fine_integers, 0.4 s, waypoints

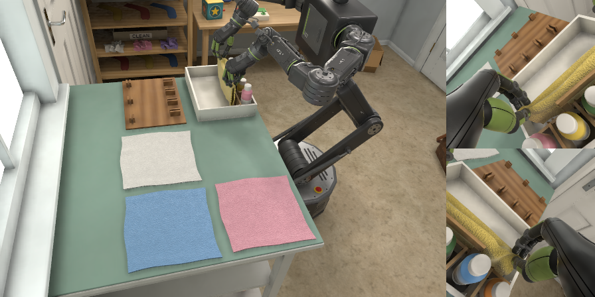R 441 -102 932, 1 0 -100, 99 17 1, 2, tips 17 42 122, 23 58 125, 7 59 125, -10 43 56, -22 42 51. L 446 106 932, 1 0 -100, -99 17 -1, 2, tips 18 -40 123, 25 -57 125, 7 -58 125, -10 -43 56, -22 -42 51. Base. Camera 809 1174 1682, -22 -68 -70, -97 24 7
44078,-10175,93181,20150,23952,76,181,1719,4189,12225,2332,5848,12471,678,5893,12467,-1010,4286,5634,-2202,4182,5076,44584,10560,93236,-20190,23984,-41,191,1777,-4045,12313,2497,-5696,12541,706,-5776,12500,-1028,-4252,5598,-2172,-4179,5074,0,0,0

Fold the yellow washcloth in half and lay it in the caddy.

44929,-10178,92071,20144,23960,59,0,1827,6317,11210,2148,4684,12033,559,4671,11863,-1002,4278,5711,-2148,4200,5151,45443,10640,92090,-20187,23988,-37,0,1805,-6458,11185,2121,-4250,11948,546,-4533,11861,-1050,-4283,5588,-2100,-4097,5132,0,7,2
